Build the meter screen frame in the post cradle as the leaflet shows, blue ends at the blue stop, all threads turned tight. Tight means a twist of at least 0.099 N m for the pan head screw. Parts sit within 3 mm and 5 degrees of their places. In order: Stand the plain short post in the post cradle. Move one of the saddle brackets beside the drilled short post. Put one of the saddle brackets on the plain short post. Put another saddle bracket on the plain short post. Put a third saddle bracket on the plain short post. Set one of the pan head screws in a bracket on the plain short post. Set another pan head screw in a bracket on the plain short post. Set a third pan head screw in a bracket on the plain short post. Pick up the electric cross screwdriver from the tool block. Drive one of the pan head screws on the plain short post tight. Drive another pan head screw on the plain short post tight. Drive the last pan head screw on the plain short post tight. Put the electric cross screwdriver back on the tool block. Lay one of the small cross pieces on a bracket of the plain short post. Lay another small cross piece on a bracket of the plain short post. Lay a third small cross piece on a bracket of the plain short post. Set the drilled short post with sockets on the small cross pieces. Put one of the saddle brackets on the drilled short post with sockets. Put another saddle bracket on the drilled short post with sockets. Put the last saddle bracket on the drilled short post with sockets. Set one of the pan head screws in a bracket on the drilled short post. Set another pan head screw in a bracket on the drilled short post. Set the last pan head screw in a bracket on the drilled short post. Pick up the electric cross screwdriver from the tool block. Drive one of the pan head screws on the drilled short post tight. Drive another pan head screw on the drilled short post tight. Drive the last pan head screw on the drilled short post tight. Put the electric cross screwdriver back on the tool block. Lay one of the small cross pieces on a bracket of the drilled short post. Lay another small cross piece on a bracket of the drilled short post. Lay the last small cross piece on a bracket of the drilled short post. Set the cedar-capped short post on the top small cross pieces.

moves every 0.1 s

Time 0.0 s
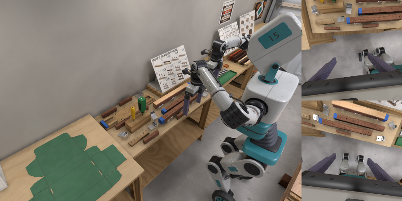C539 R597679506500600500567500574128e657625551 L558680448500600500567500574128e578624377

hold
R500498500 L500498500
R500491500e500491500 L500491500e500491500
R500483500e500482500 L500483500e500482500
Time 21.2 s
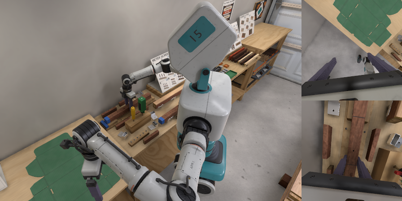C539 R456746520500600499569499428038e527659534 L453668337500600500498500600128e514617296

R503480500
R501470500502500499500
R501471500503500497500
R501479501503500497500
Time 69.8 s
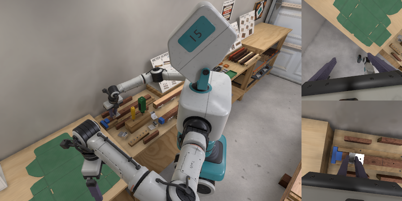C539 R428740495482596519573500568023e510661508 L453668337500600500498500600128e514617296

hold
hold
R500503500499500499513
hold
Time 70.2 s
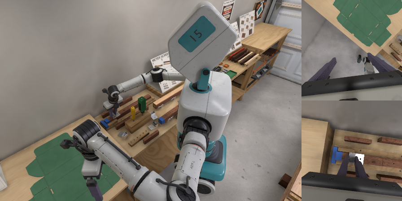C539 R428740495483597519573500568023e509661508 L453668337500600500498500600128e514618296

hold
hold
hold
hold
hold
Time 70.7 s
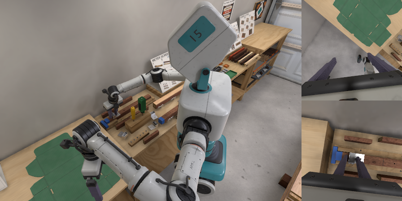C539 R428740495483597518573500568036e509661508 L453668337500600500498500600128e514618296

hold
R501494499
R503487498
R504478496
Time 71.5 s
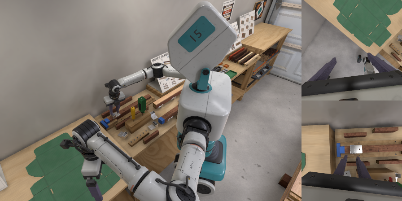C539 R434726488484598516584505554036e510655512 L453668337500600500498500600128e514618296

R525484465491534499500
R525487462490536499500
R526490462491537498500
R526494463492537497500
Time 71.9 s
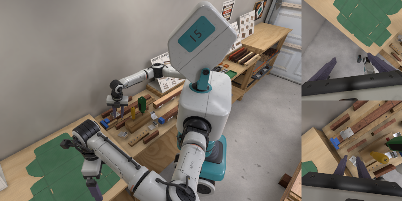C539 R446720470493599508600507496036e510655511 L453668337500600500498500600128e514618296

R525496464492536497500
R521501470494532497500
R516507476495527497500
R510514484497518497500
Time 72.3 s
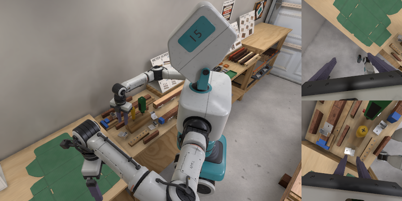C539 R454721457499600501588501453036e509658509 L453668337500600500498500600128e514617296

R506519492498510498500
R502515497
R500508500
R500504500
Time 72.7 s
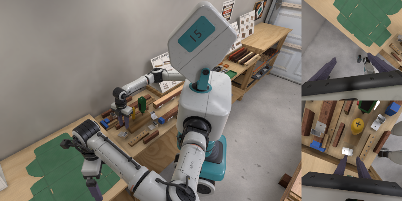C539 R455726456500600500585500448036e509662508 L453668337500600500498500600128e514617296

hold
hold
hold
R499505501
R498511501
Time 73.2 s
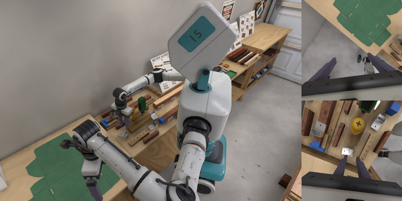C539 R455727456500600500585500448036e510663508 L453668337500600500498500600128e514618296

R497521501
R497530500500499500500
R498535500
R499536500
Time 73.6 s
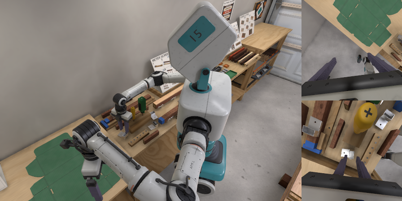C539 R454740456501600500586499449036e510668505 L453668337500600500498500600128e514618296

R500530500
R500522500
R500513500
R500506500
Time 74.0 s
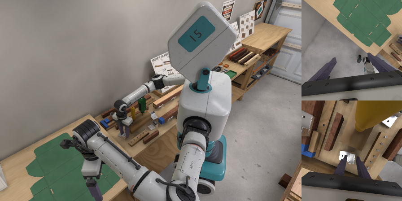C539 R454749457501600500586500449036e511672504 L453668337500600500498500600128e514618296

R500503500
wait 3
R500500500500500500464
hold
hold
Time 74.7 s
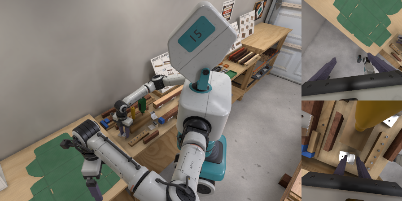C539 R454751457500600500586500449036e511672504 L453668337500600500498500600128e514618296

hold
hold
hold
R500497499
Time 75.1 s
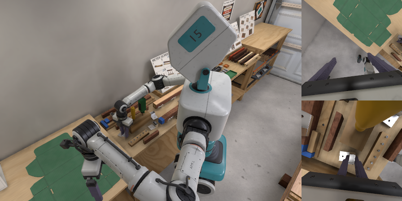C539 R454751457500600500586500449023e511672504 L453668337500600500498500600128e514618296

R500491499
R499479501500501500500
R497466503500503500500
R492457510500509500500
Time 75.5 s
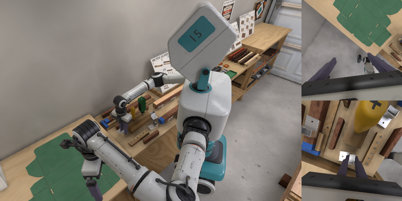C539 R453739457500600500584500446023e511669505 L453668337500600500498500600128e514618296

R486454519500517500500
R482458528500524500500
R482467535500530499500
R485475541500534499500
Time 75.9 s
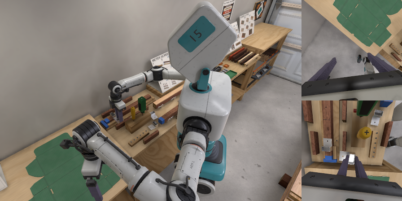C539 R446723471501600499556499417023e510660509 L453668337500600500498500600128e514618296

R490482543501536500500e505493514
R494486545501536501500e508497518
R499489546501536500500
R503492546500537500500
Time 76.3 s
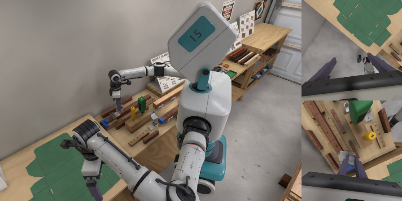C539 R444717488500600500511500401023e513657517 L453668337500600500498500600128e514618296

R508494545500537500500
R514497544500536500500
R518500543501536500500
R521506538501535499500
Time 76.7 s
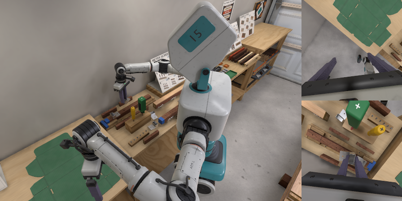C539 R451716509500600500451500413023e522658528 L453668337500600500498500600128e514618296

R523511531500531499500
R520517522500523500500
R513521513500513500500
R507520505500506499500
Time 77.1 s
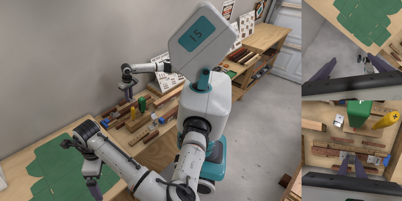C539 R458724518500600500428500431023e531662536 L453668337500600500498500600128e514618296

R502513501
R500505500
R500502500
hold
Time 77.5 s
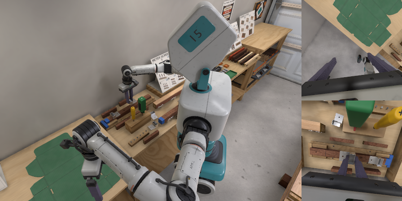C539 R459727518500600500427500432023e531664536 L453668337500600500498500600128e514618296

R500501500
hold
hold
hold
R499503502
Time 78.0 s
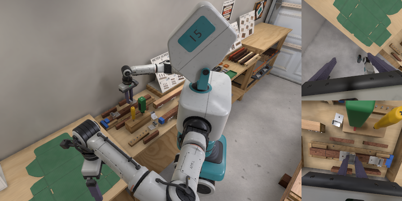C539 R458727518500600500427500432023e531664536 L453668337500600500498500600128e514617296

R496508504
R493515508500500501500
R492519509
R494520507
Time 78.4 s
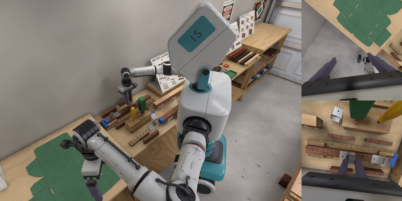C539 R456734521500600500427500432023e530666534 L453668337500600500498500600128e514617296

R497518502
R500514500
R500510500
R500508501
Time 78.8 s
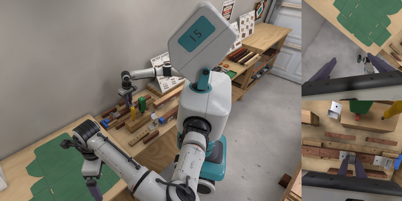C539 R455739521500600500427500432023e530668533 L453668337500600500498500600128e514617296

R500507500
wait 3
R500503500500500500527
hold
hold
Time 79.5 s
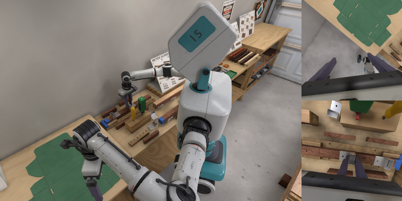C539 R455740521500600500427500432023e530668533 L453668337500600500498500600128e514618296

hold
hold
hold
hold
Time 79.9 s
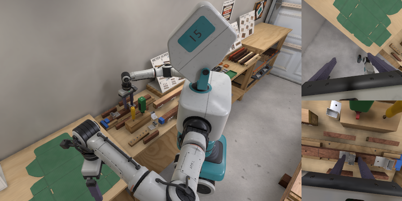C539 R455741521500600500427500432050e530669533 L453668337500600500498500600128e514618296

hold
R500494500
R500487500
R501479500
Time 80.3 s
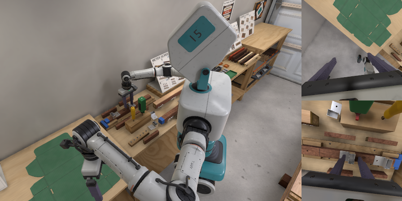C539 R455739521500600500427500432050e530668533 L453668337500600500498500600128e514617296

R503475501
R510475502
R521479503499501499500
R536485504494503496500
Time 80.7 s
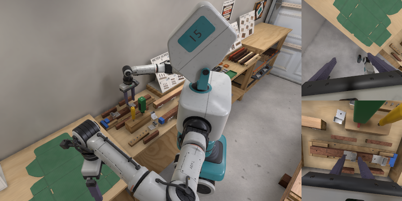C539 R459729522500600500427500432050e534664538 L453668337500600500498500600128e514617296

R548490504488505491500
R554494502483507487500
R553497500480508484500
R546502497480508483500
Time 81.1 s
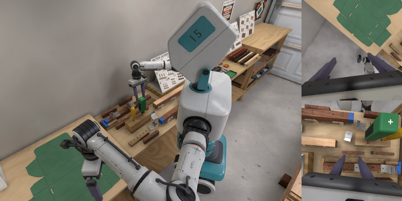C539 R482725523514596477420497440050e547665546 L453668337500600500498500600128e514618296

R537506495483507485500
R525511493489505489500
R515514492494502494500
R507512494
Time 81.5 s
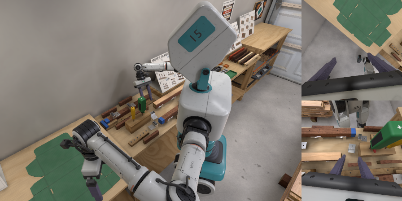C539 R494729520527587458416500446050e551668546 L453668337500600500498500600128e514618296

R502506497
R501503499
R501502499
hold
